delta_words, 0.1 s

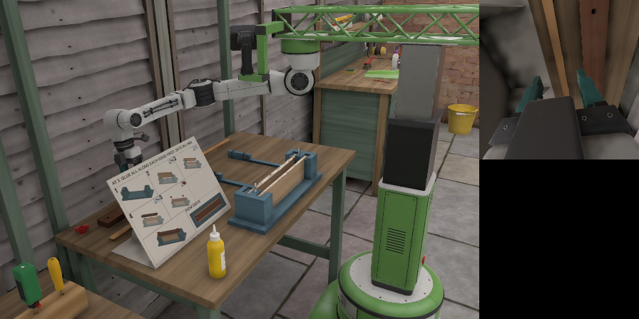R -402 652 1367, 15 99 -9, -84 17 51, 62. Base. Camera 800, -2 39 92, 100 4 0

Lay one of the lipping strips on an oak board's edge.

R right 2 down 5 away 1 tipaway 0 close 16 B500500500
